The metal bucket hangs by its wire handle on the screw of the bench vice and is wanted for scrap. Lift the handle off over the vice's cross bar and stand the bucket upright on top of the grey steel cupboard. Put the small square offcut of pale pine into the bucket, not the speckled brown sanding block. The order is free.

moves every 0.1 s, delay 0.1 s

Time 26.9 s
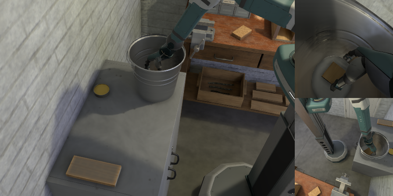C549 R508761518499597475437519575092t515493624i522600626m504600626e566628488

R507451496501500502500
R507452497502500502500
R507452497502500503500
R507451496501500503500
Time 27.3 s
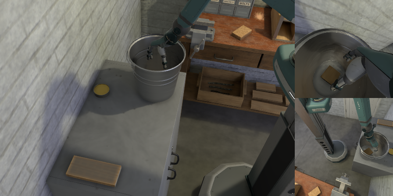C549 R511740517495597478436514576092t515493624i522600626m504600626e572609485

R507451496501500502500
R506453497501500502500
R506456497501500502500
R505462497501500502500
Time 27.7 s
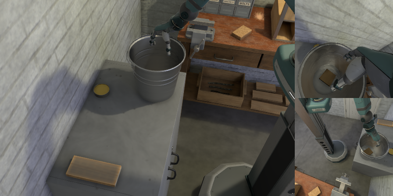C549 R514718516491598480436509576092t515493624i522600626m504600626e582593479

R504473498
R502483499500500501500
hold
R500499500500500500500
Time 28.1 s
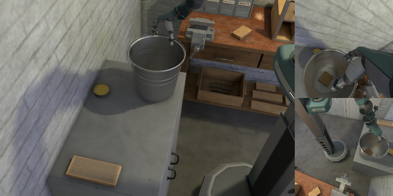C549 R516706515489598482436507576092t515493624i522600626m504600626e589584474

R500500500
hold
hold
hold
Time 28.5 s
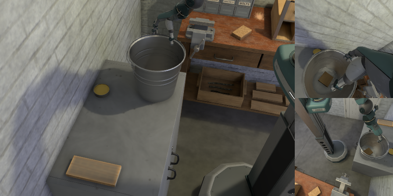C549 R516705515489598482436507576092t515493624i522600626m504600626e589584474

hold
hold
hold
hold
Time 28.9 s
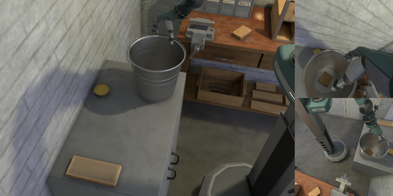C549 R516705515489598482436507576092t515493624i522600626m504600626e589584474

done
